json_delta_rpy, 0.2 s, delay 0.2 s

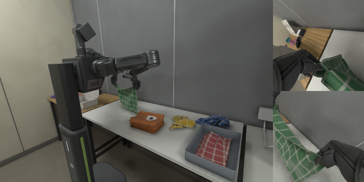R 445 -149 261, 7 15 -99, 99 14 9, 0, tips 14 38 104, 18 45 106, 4 39 106, -11 39 102, -23 40 92. L 509 186 261, -25 -23 -94, -36 -88 31, 0, tips 14 -42 104, 17 -48 107, 3 -37 105, -11 -38 102, -23 -40 91. Base. Camera -468 -900 547, 75 61 -25, 61 -79 -6

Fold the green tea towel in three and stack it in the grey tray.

{"right": {"position": {"x": -10.1, "y": 0.9, "z": -15.3}}, "left": {"position": {"x": -13.5, "y": -3.4, "z": -16.1}, "rotation": {"roll": 0.0, "pitch": 0.0, "yaw": -0.5}}}
